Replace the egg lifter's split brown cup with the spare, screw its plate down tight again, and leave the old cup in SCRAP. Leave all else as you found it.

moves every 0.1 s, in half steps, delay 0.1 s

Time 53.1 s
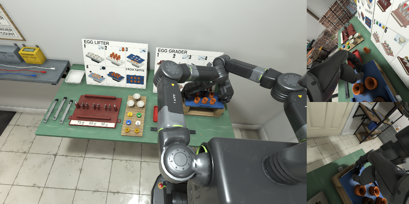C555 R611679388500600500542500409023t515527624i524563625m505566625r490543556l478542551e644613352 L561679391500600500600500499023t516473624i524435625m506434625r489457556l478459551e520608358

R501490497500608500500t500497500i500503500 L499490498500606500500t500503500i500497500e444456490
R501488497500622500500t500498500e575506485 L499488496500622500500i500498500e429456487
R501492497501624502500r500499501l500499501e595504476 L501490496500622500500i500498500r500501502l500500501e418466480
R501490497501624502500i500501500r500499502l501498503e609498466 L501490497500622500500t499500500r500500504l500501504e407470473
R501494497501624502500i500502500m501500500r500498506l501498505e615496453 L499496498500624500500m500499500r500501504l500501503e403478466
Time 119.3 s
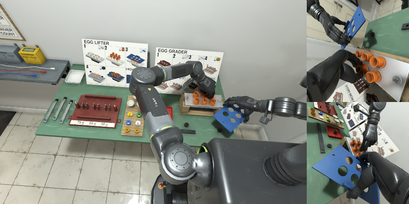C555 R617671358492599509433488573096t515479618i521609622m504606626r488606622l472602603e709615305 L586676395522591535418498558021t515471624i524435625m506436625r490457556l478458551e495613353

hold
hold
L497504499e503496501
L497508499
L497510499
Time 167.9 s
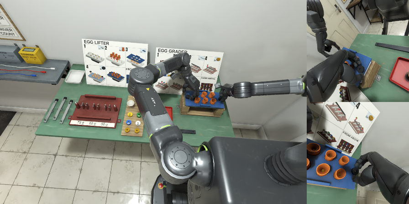C555 R611677387500600500518500598030t516524625i524569625m506569625r490541562l478540556e674598341 L561677391499600500413499550029t515475624i524431625m506431625r490458561l479460556e494613353

R501498497501394502500r500500502l500500502 L501496497501394497500r500501504l500500502
R502498499501406502500r500500502e532476469 L501496496501406497500r500500502e457440471
R501498502501430502500r500500502e508464485 L501498496501428497500r500500502
R501496502501448502500r500500502 L501498497502446499500
R501496502501456502500r500500502 L501500497500454500500l500501501
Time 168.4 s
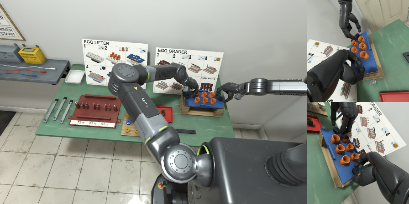C555 R611678387500600500442500581030t516524625i524569625m506569625r490540564l478540559e686593332 L561677391500600500404500473029t515475624i524431625m506431625r490460565l478460559e479602344

R501498502500456500500e494488500 L501498497500456500500e525430500
R501498502502456499500e510522499 L499498498502456499500e538424501
R501498497502456499500e526554496 L499496498502456499500e534442500
R503498497500458500500 L503496495500458500500e511484501
R501498497500458500500 L503498495500456500500e490520501
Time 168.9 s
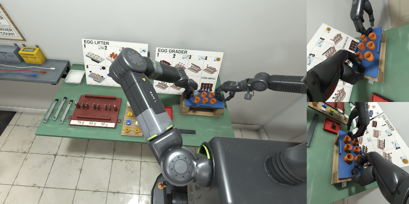C555 R611677387500600500414500551030t516524625i524569625m506569625r490540566l478540559e688597331 L561677390500600500423500436029t515475624i524431625m506431625r490460566l478461560e485586344

R499498498500458500500 L500498500500456500500
R497498499502456499500 L496498501500454500500
R497498499502438499500 L498496501500438500500
R499500498499416498500 L500496500502418499500
R501500497499398498500e445542545 L502498499502400499500e546522532
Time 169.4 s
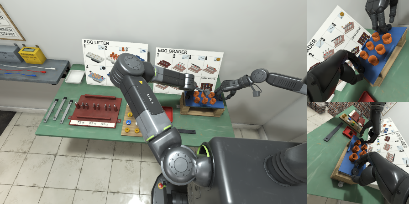C555 R611677387500600501401500511030t516524625i524569625m506569625r490540566l478540559e688607333 L561677391500600499457499410029t515475624i524431625m506431625r490460566l478461560e483592345

R499498498502390499500 L502498499502390499500
R497498499502386499500e409516556 L501498497500386500500e589514541
R497500499499382498500 L499500496500382500500e596514537
R499500498501382497500 L499502496501382502500
R499504496501382497500 L499506496499382503500e596528526
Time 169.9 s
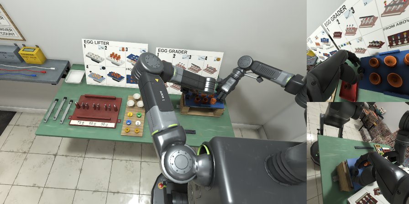C555 R611678387499600500435499424030t516524625i524569625m506569625r490540566l478540559e669614345 L561677391501600501550500413029t515475624i524431625m506431625r490460566l478461560e500597353

R499508498503384495500e396496531 L501508496498384501500
R499508498503382495500e407492523 L501508496500384500500
R499504498503408495500e437492514 L500506494498410501500
R499502498501450496500t499501500 L501504496498450501500
hold
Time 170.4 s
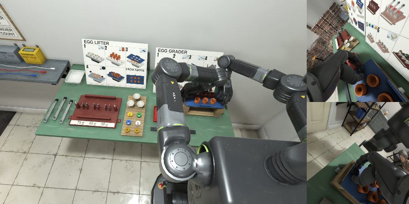C555 R611680387498600500520500402031t516524625i524569625m506569625r490540566l478540559e648614351 L561679391500600500599500486030t515476624i524431625m506431625r490460566l478461560e519605358

hold
hold
hold
R502498499502502499500t500504500i500497500m500497500 L499496498500502500500t500498500i500502500m500502500
R502496499502504499500t500506500i500495500m500495500 L499496498500504500500t500496500i500504500m500504500
R501496497500504500500i500495500m500495500 L499498498500506500500t500496500i500504500
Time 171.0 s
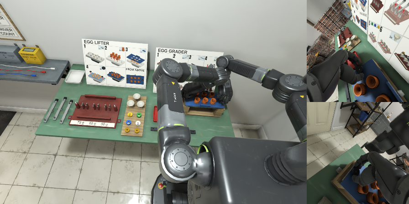C555 R611680387500600501521501402026t514526625i524567626m506567626r490540566l478540559e647614351 L561679391500600500599500487027t515474624i524433625m506433625r490460566l478461560e520606358

R499498496500506500500t501505498i499498499m500498499 L499498498500506500500t500501500i500504500m500504500
R499498496500508500500t502515495i499495498m500495497r500500498l501500498 L499498496500506500500t500495499i500501500m500501500
R501498496500516500500t503523492i498492497m500492496r500500497 L499498496500516500500t502478493i499509497m500508497r500499498l501499498
R501498497500554500500t503528490i498488496m499489495l501500497 L499498498502556499500t503468488i498513495m500512494r500500497
R501496497501596502500t505534485i498484494m499486493r500500497e561510487 L499498498502598499500t502475491i498511496m500510495l501499497
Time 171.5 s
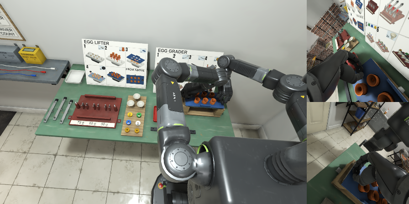C555 R611680387500600501511501401020t514530624i523564625m506564624r490540564l479540557e647614351 L561679391500600500597500477020t515471624i524437625m506436624r490459565l479461559e519605358

R501496496501622502500i498483494m499485493r500500497l500500498e588504481 L499496498500620500500t502473490i498512496m499510496r500500497
R501496496501626502500i498483494l500500498 L497496499501624502500t503471488i498513495m499512495r500500497l501500498
R499496498499628503500t506531487m500486494r500500497l500500498e614498456 L497496499501626502500t503469487i498515494r500500497l500500498e406470473
R499496498499628504500t506529488i497485495m500487495l500501498 L497496499500628500500t503466486i497517494m500515494r500500497l500500498
R499496498501626504500t506526490i497487496m500488495r500501497l500501498e605482440 L497496499500626500500t501469488i497516495m500514495l500500498e401482458
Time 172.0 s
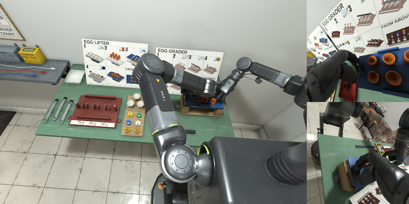C555 R611680387501600501419501441018t513531623i524564625m505564624r490540560l479540554e669615345 L561680391499600500528500404018t517470623i524437624m505437624r490460561l479460555e501598354

R499496498501622502500t505522492i498488496m500489496l500501498 L497498499500620500500t500472489i498515495m500513495r500499497l500499498
R499496498501608504500t505520494i498488497m500490497l500501498e563460453 L497498499500606500500t499475491i498514496m500511496l500499498e446476467
R499496498501590504500t504519494i499489497m500491497r499501498 L499500498499590498500t498480493i498511497m501509496l500499498
R499496498501580502500t504518494i498490497m500492497l500501499e515434483 L501500496499582498500t498483495i498509497m501508497r499499498l500499498e505452488
R499496498501566502500t503516495i498491497m500493497r499501499e496422493 L499500496499568498500t498486496i499508498m501507498
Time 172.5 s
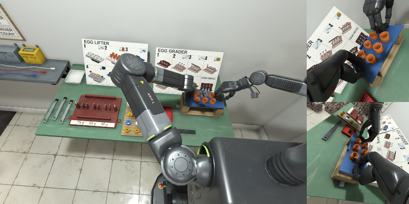C555 R611680387501600500407501536019t514530624i524565625m506563625r490542556l478542551e689604332 L561679390499600500434499425019t515470624i524436625m506436625r490459557l478459552e484590345

R499496498501550502500t502515495r500502499 L497500499500550500500t499487497m500507498r499499499e532454501
R499496498501540502500t502516495 L500500500500536500500t501487496r500498499e503500501
R499496498500536500500t502518495i499489497m500492497e486466502 L500500500500534500500m500507497
R499496496500534500500t503520493i499488496m500491496e499494498 L499500498499534498500i499507498e453574498
R499498496500534500500t503522493i498487496m500490496e511518496 L499500498499536498500i499506498
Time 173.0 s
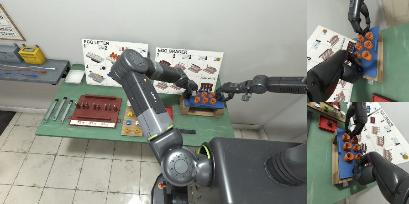C555 R611680387500600501424500565019t514530624i524565625m506564625r490543556l478542551e685592332 L561679391499600501413500450020t515471624i524437625m506437625r490457556l478458551e485587345

R499498498500534500500m500489496e514534498 L499498498500536500500t500484496i498507498
R499498496498542501500t504521493e520550496 L499498498500542500500t500482494i498509497m500508497
R499498496498560501500e513572502 L499498498500560500500t500481494
R499498498501576502500t504519494i499489497m500490496e503570510 L499498498500576500500
R501498497501592502500m500491496 L499500498500590500500
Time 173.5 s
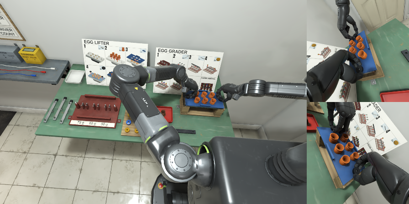C555 R611680387500600500456500590019t513530624i523564625m506564625r490543556l478542551e689602332 L561679391500600500401500489019t515471624i524437625m506436625r490457555l478458551e480604345

R501498497500608500500t504518495i499490497 L499500496500606500500e569548539
R499498498500620500500t503517495m500492497 L499498498498622501500
R499498498500624500500t503515496i498490497m500492497e404518560 L499500498498626501500
R499498498498628501500t503515496i498492498m500493498e396514556 L501500497500626500500
R501498497497628499500e397514547 L501498497501626502500
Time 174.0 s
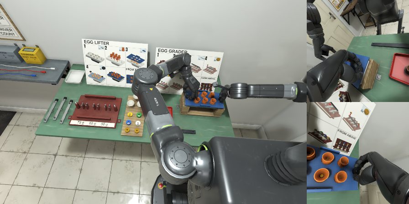C555 R611680387498600501551500586019t514529624i524564625m506563625r490543556l478542551e675611342 L561679391501600500436500577019t514471624i524437625m506436625r490457556l478458551e498615354

R499498496497626499500t503514496i498493498m499495498e399490538 L501498497501626502500
R501500496497628499500t503513497i499494498e397472532 L501498497501628502500
R501498496497610499500t503512497m500496498e421480521 L501498497501610502500e574486502
R498498494497564499500t503511497i499495498 L501498496501564504500
R499498496t503512497 L501496497501524504500
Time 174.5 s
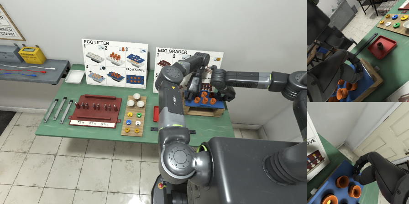C555 R611680387500600501600500499020t514529624i524564625m506564625r490543556l478542551e651609351 L561679391501600499534500594019t515471624i524437625m506437625r490457555l478458551e524613358

Rt503513497i498493498m500494498
R501498496500500500500t504516496i499492498m500493497 L499498498
Rt504518495i499490498m499492497
R501498497t503517495
Rt502514496i498492498m499494498 Lt500484496i498508498m500507498
